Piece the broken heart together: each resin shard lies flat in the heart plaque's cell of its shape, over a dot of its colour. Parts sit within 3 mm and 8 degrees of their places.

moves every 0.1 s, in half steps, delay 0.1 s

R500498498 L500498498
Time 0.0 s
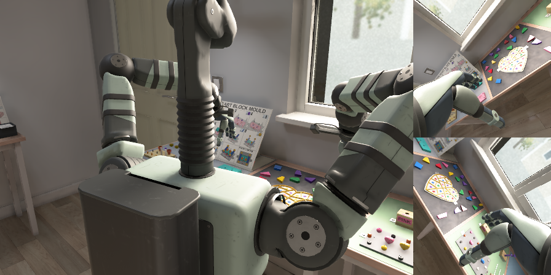C518 R598593465499600500554501584080t513490603i518589604m503590605r489590602e588522378 L515588515500600500447500415081t513510603i518411604m503411605r489410602e441522466

B502501501
B507504504
B514508509
B521512514
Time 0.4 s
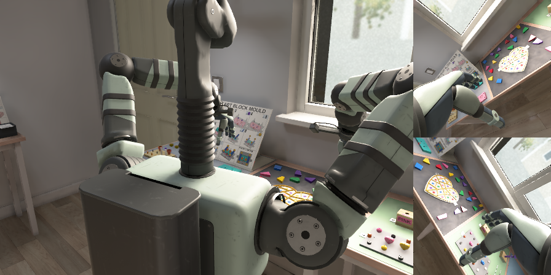C518 R598592469499600500553500585080t513490603i518589604m503590605r489590602e588522383 L514587518499600500448500415081t513510603i518411604m503411605r489410602e441522469

R497502507 B528517518
B535520521
B540523524
B544526528
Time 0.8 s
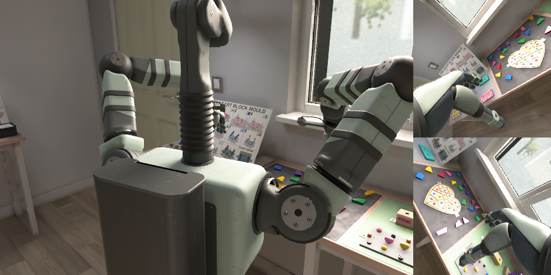C518 R593593489499600500549501587080t513490603i518589604m503590605r489590602e588522398 L507588534499600500453499412081t513510603i518411604m503411605r489410602e437522478

B548529531
B551531533
B553533533
L496500499 B555534534
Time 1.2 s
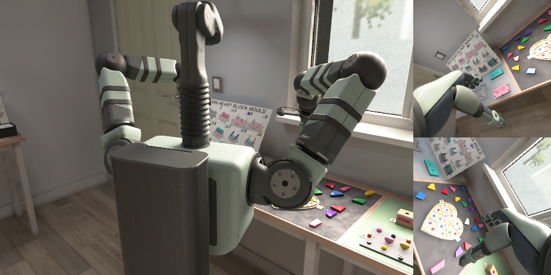C518 R581593527499600499539501592080t513490603i518589604m503590605r489590602e585522440 L490587563499600500462500407081t513510603i518411604m503411605r489410602e426522502

B556534535
B555533536
B554532534
B552531533
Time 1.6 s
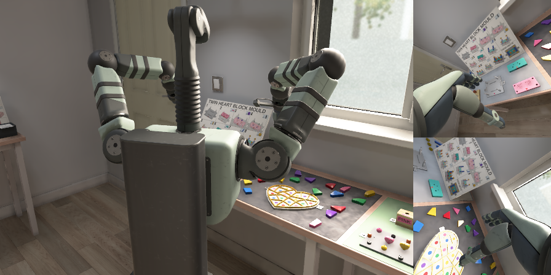C518 R564593564500600499529501596080t513490603i518589604m503590605r489590602e578522477 L470588590500600500472499404081t513510603i518411604m503411605r489410602e413522522

B549530531
B545527529
B540524525
B535521522
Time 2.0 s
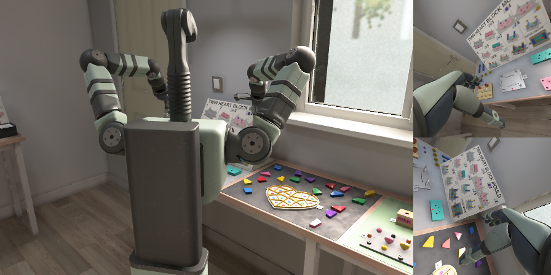C518 R549593590500600499522501598080t513490603i518589604m503590605r489590602e571522501 L454588608500600499480499402081t513510603i518411604m503411605r489410602e403522535

B529517518
B523513514
B516509510
B509505506
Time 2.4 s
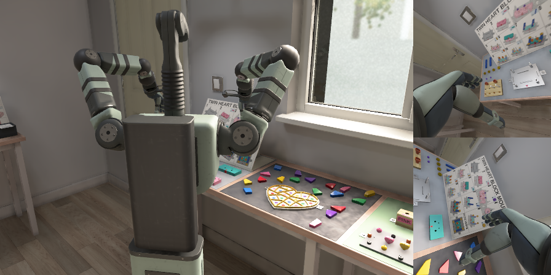C518 R538593608500600499517501599080t513490603i518589604m503590605r489590602e563522523 L442588621500600499485499401081t513510603i518411604m503411605r489410602e393522546

hold
hold
hold
hold
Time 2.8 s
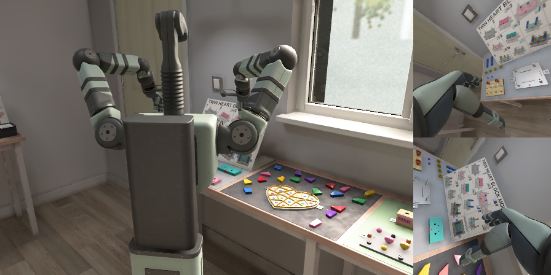C518 R538592608500600500516500599080t513490603i518589604m503590605r489590602e563522524 L441587620500600500485500401081t513510603i518411604m503411605r489410602e393522546

hold
hold
hold
hold
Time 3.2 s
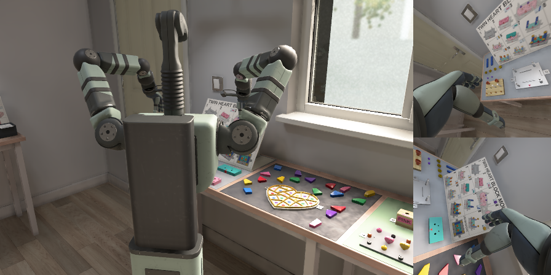C518 R538593608500600499516501599080t513490603i518589604m503590605r489590602e563522524 L441588621500600499485499401081t513510603i518411604m503411605r489410602e393522546

hold
Rr500499500
Ri501500500m501500500r500485501
Ri502500500r501459492
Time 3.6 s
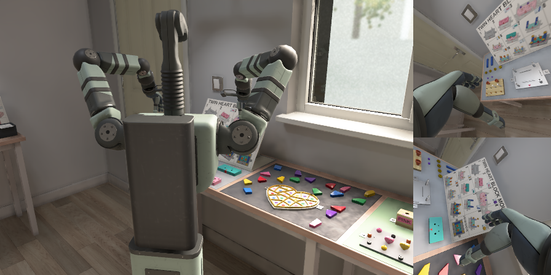C518 R538593608500600499516501599080t513490603i518589604m503590605r489587603e563522524 L441587621500600500485500401081t513510603i518411604m503411605r489410602e393522546

R500500498m502500500r502447467
Rr502460457
Rr502482464
hold
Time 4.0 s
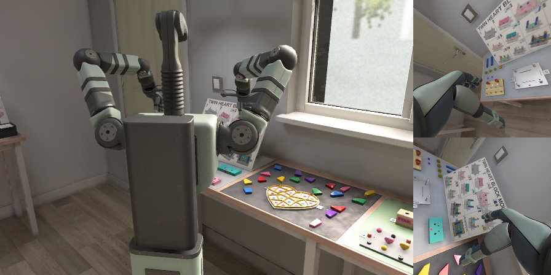C518 R538593608500600499516501599080t513490603i520589604m505590605r492534564e563522524 L441587621500600500485500401081t513510603i518411604m503411605r489410602e393522546

Rr500499494
R502500498t500501500i500496501m500499500r500500496
R511506494500502500500t500504501i500493501m500495500r500501497
R526514488500506500500t500508501i500490501m500492500
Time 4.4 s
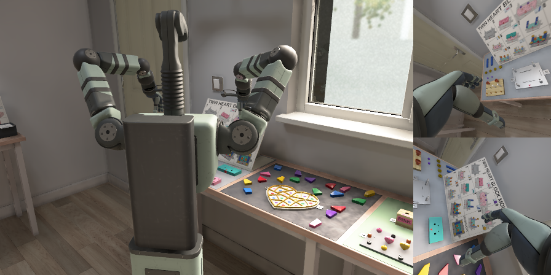C518 R538593608500600499516501599080t513490603i520587605m505589605r492533557e563522524 L441587621500600500485500401081t513510603i518411604m503411605r489410602e393522546

R545526480500512500500t500510501i500489500m500489500
R563536475500514500500t500511501i500489500m500489500
R578546471500518500500t500511500i500496500m500489500
R588552467500520500500t500504500i500496500m500495500
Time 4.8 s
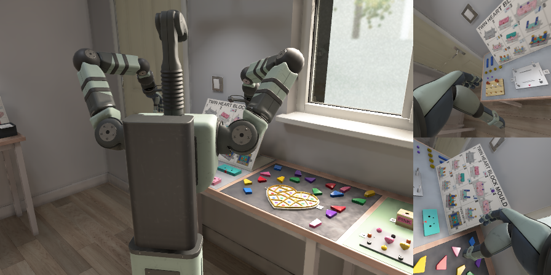C518 R549600604500600499525501597061t513501605i520573605m505577605r492534556e568524522 L441587621500600500485500401081t513510603i518411604m503411605r489410602e393522546

R589554465500520500500t500503500m500495500
R589554465500520500500t500502500i500499500m500499500
R588554467502520500500t500513499i500495500m500494499r500500498e549542478
R588554467502522500500t500501500i500499500m500499500r499500500e547546478
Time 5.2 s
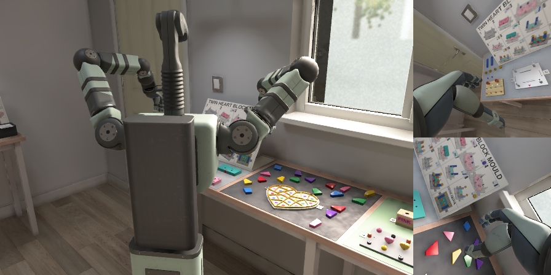C518 R571613597499600500541500591050t513508605i520571605m505571605r492534555e581533515 L442587621500600500485500401081t513510603i518411604m503411605r489410602e393522546

R590554467500522500500t500504500i500497500m500497500
R590552467500520500500t500496500i500501500m500502500r500500501
R588552467500520500500m500501500
R588552467500520500500
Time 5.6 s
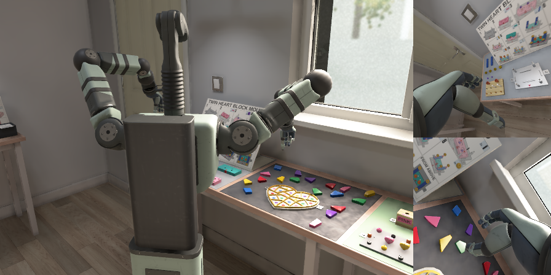C518 R588623591499600500553501585047t513510605i520569605m505570605r491534556e588540511 L442587621500600500485500401081t513510603i518411604m503411605r489410602e393522546

R588552467500520500500
R588552467500522498500
R586552468502522498500e523546482
R588552465502520500500
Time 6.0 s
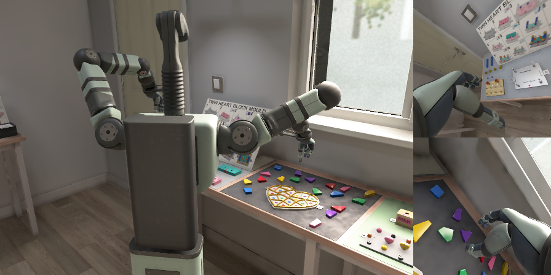C518 R607635584499600500566501576049t513508604i520570605m505570605r492534556e594549506 L442587621500600500485500401081t513510603i518411604m503411605r489410602e393522546

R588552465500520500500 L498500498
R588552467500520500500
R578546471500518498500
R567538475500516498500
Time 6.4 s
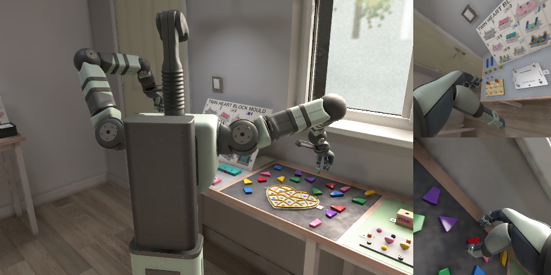C518 R626647577499600500576501565049t513508604i520570605m505570605r492534556e598558503 L442587621500600500485500401081t513510603i518411604m503411605r489410602e393522547

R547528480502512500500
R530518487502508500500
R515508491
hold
